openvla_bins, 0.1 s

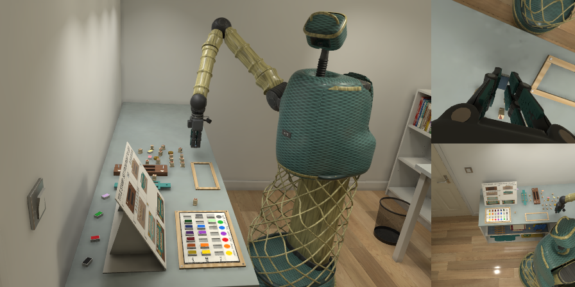R -110 0 1912, -9 92 37, 21 38 -90, 18. Base. Camera 799, 9 -92 -37

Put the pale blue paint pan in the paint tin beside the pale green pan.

131 129 109 128 128 128 1 128 128 128
